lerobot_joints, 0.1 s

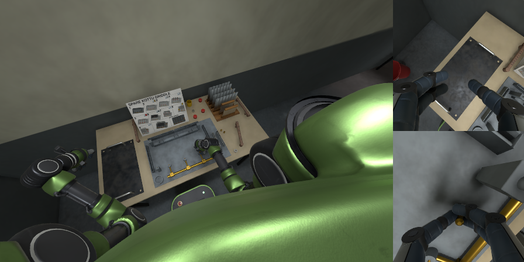R joints 2 -15 91 31 -47 128, 402 -188 42, -1 0 -100, -82 -58 1, 0, tips 0 -10 144, 12 -1 142, -12 11 146. L joints 33 1 126 36 -99 97, 481 414 356, 32 30 -90, 57 -82 -6, 30, tips 0 24 146, 12 -23 147, -12 -23 147. Torso joints 816. Base. Camera 93 -24 1003, 44 -19 -88, -39 -92 0
{"right_j1.pos": 1.7, "right_j2.pos": -14.5, "right_j3.pos": 90.6, "right_j4.pos": 31.3, "right_j5.pos": -47.4, "right_j6.pos": 127.7, "right_grip.pos": 0, "right_thumb_x.pos": 0.0, "right_thumb_y.pos": -10.1, "right_thumb_z.pos": 144.1, "right_index_x.pos": 11.5, "right_index_y.pos": -0.5, "right_index_z.pos": 142.2, "right_middle_x.pos": -11.5, "right_middle_y.pos": 11.2, "right_middle_z.pos": 145.5, "left_j1.pos": 32.6, "left_j2.pos": 1.2, "left_j3.pos": 126.3, "left_j4.pos": 36.1, "left_j5.pos": -99.2, "left_j6.pos": 97.4, "left_grip.pos": 24, "left_thumb_x.pos": 0.0, "left_thumb_y.pos": 23.8, "left_thumb_z.pos": 145.5, "left_index_x.pos": 11.5, "left_index_y.pos": -23.3, "left_index_z.pos": 146.7, "left_middle_x.pos": -11.5, "left_middle_y.pos": -23.3, "left_middle_z.pos": 146.7, "t1.pos": 815.8, "forward.pos": 0.0, "left.pos": 0.0, "turn_left.pos": 0.0}

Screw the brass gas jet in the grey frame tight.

{"right_j1.pos": -2.4, "right_j2.pos": -16.5, "right_j3.pos": 92.2, "right_j4.pos": 16.3, "right_j5.pos": -37.9, "right_j6.pos": 155.2, "right_grip.pos": 0, "right_thumb_x.pos": 0.0, "right_thumb_y.pos": -6.6, "right_thumb_z.pos": 142.6, "right_index_x.pos": 11.5, "right_index_y.pos": -2.2, "right_index_z.pos": 141.2, "right_middle_x.pos": -11.5, "right_middle_y.pos": 7.2, "right_middle_z.pos": 144.0, "left_j1.pos": 32.6, "left_j2.pos": 1.2, "left_j3.pos": 126.4, "left_j4.pos": 36.1, "left_j5.pos": -99.2, "left_j6.pos": 97.4, "left_grip.pos": 24, "left_thumb_x.pos": 0.0, "left_thumb_y.pos": 23.9, "left_thumb_z.pos": 145.2, "left_index_x.pos": 11.5, "left_index_y.pos": -23.3, "left_index_z.pos": 146.2, "left_middle_x.pos": -11.5, "left_middle_y.pos": -23.3, "left_middle_z.pos": 146.2, "t1.pos": 815.9, "forward.pos": -0.1, "left.pos": -0.1, "turn_left.pos": 0.0}
